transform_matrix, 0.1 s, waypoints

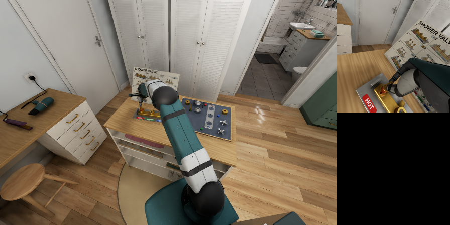R 768 81 110, -3 22 -97, 97 -23 -8, 0, tips 15 36 124, 16 54 125, 7 44 68. Base. Head -21 46. Camera -10 144 774, 66 -25 -71, -37 -93 -1
matrix: 0.236 0.971 -0.026 0.768 0.949 -0.225 0.221 0.081 0.209 -0.077 -0.975 0.110; gripper: 0.000; thumb: 0.015 0.036 0.124; index: 0.016 0.054 0.125; middle: 0.007 0.044 0.068
base: 0.000 0.000 0.000
head: -0.374 0.805

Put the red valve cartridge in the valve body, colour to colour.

matrix: 0.274 0.962 -0.002 0.768 0.930 -0.265 0.254 0.081 0.243 -0.072 -0.967 0.110; thumb: 0.015 0.039 0.123; index: 0.016 0.051 0.124; middle: 0.007 0.044 0.069
